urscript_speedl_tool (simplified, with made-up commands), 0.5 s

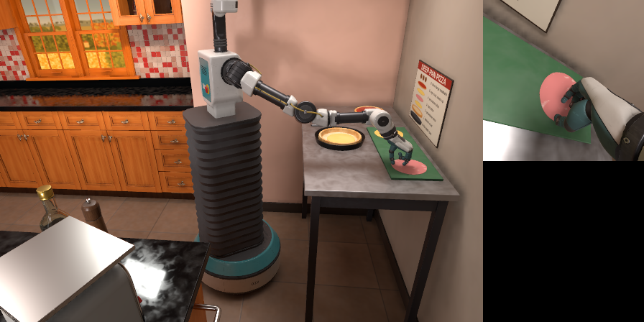R 650 713 1296, -2 100 2, 95 2 -31, 16, tips 15 25 124, 15 68 125, 7 43 74, -10 41 66, -21 39 60. Base. Camera 740, -2 46 89, 100 5 0

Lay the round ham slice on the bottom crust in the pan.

speedl(in_tool([-0.002, -0.043, 0.002, -0.09, 0.00, 0.00]), a=5)
rq_move(234)
set_thumb([-0.001, 0.000, -0.001])
set_index([-0.001, 0.000, 0.002])
set_middle([-0.002, -0.001, 0.001])
set_ring([0.000, 0.000, 0.000])
set_little([-0.001, 0.000, 0.001])
set_base([0.000, 0.000, 0.000])
